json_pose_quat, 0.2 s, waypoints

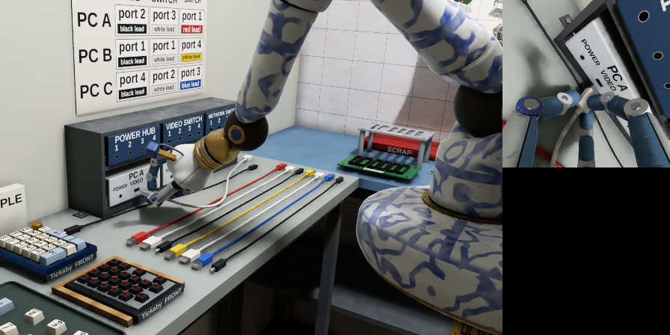R 598 178 44, 78 3 -62, 31 -88 36, 13, tips 0 -18 146, 8 5 142, -14 9 146. Base. Camera -35 862 383, 50 -82 -29, -84 -54 6
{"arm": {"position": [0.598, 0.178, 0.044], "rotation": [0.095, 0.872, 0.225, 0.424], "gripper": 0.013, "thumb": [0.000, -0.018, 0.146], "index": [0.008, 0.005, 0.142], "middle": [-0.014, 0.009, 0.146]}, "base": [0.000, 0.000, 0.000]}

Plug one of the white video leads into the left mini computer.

{"arm": {"position": [0.602, 0.179, 0.044], "rotation": [0.104, 0.857, 0.232, 0.449], "gripper": 0.000, "thumb": [0.000, -0.007, 0.142], "index": [0.009, 0.005, 0.142], "middle": [-0.005, -0.002, 0.140]}}
